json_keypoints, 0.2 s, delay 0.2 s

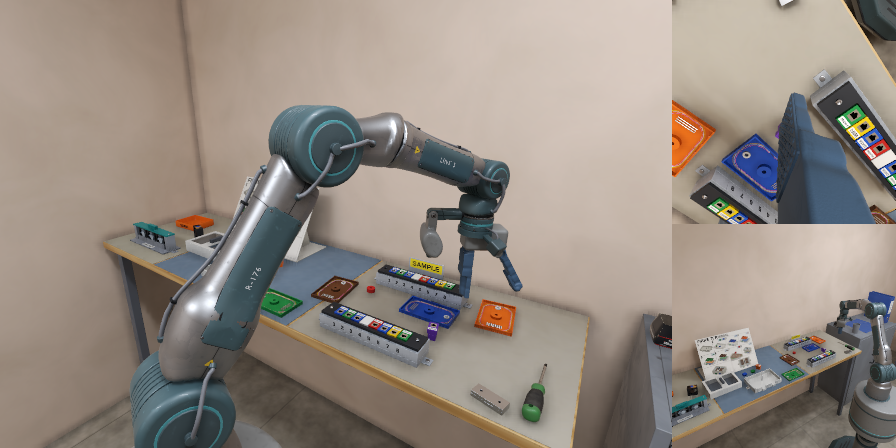R 491 -370 203, 1 0 -100, -29 96 0, 90. Base. Camera -278 -348 597, 89 33 -32, 34 -94 0
{"arm": {"points": [490.2, -370.7, 322.8, 507.3, -422.8, 202.8, 475.5, -317.9, 202.8]}, "base": [0.0, 0.0, 0.000]}

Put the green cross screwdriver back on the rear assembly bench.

{"done": true}
